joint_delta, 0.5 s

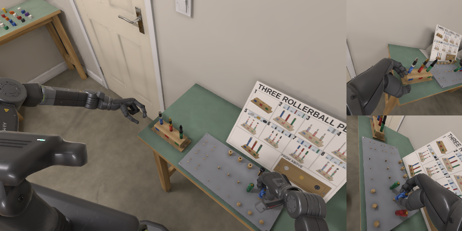R joints 122 109 -123 116 89 -52 -16, 351 -450 67, 0 0 -100, 92 39 0, 11, tips 15 34 124, 23 59 125, 6 60 125, -9 40 59, -21 40 53. L joints 108 35 -143 82 36 35 121, 535 90 82, -34 -75 -57, -91 42 -1, 29, tips 15 -25 125, 24 -69 126, 6 -69 126, -10 -40 66, -21 -39 59. Torso joints 244. Base. Camera 17 -259 868, 57 21 -79, 29 -96 -5

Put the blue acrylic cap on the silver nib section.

R501439574549494446619489t501509497i499496499m500495498r500501498l500501498 L500500500499500500500501t500500500i500500500m500500500r500500500l500500500 B500500500
